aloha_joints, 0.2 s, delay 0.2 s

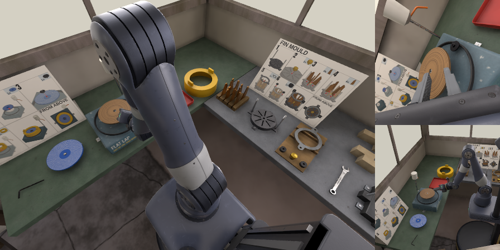R joints -4 31 128 8 -42 41, 514 14 156, 89 -2 -45, -33 -71 -62, 28. Torso joints 499. Base. Camera -5 107 714, 43 -37 -82, -65 -76 0
[-0.073, 0.542, 2.228, 0.134, -0.730, 0.711, 0.26, 0.499, 0.000, 0.000, 0.000]

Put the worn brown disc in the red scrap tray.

[-0.164, 0.782, 2.337, 0.169, -1.350, 1.424, 0.26, 0.499, 0.000, 0.000, 0.000]
